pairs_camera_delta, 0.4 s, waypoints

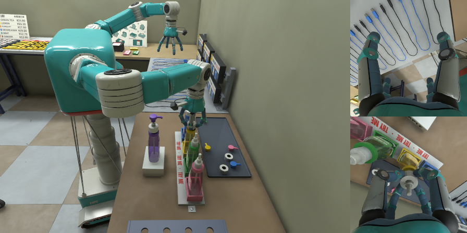R 65 30 724, -4 82 57, 21 -55 81, 27, tips 0 -20 123, 21 0 123, 0 20 122, -19 0 122. L -29 -403 1116, -5 82 57, 31 56 -77, 126, tips 0 73 123, 73 0 123, 0 -73 123, -73 0 123. Base. Camera 602, 5 -82 -57

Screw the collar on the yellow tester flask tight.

R: position x=-1 y=+3 z=+0 rotation rx=-2.2 ry=+44.5 rz=+30.7 grip=-15 thumb thumb_x=+0 thumb_y=+14 thumb_z=-7 index index_x=-20 index_y=+0 index_z=-10 middle middle_x=-1 middle_y=-20 middle_z=-10 ring ring_x=+21 ring_y=+0 ring_z=-11 | L: position x=+0 y=+0 z=+0 | base forward=+0 left=+0 turn_left=+0.0
